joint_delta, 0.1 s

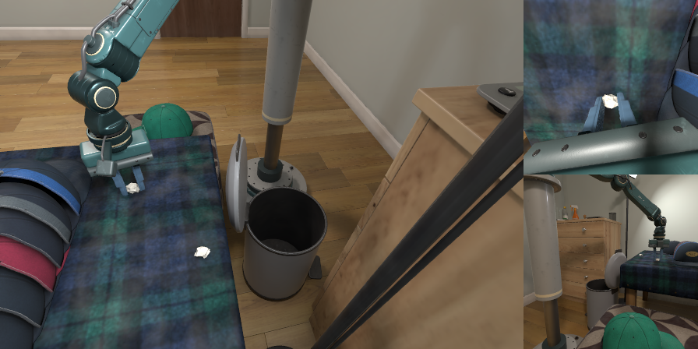R joints 47 101 29 0 50 -63, 414 -451 562, 0 0 -100, 26 -97 0, 23. Camera 846 -302 1009, -67 21 -71, 23 97 7

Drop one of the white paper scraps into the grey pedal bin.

R500477534500489500495
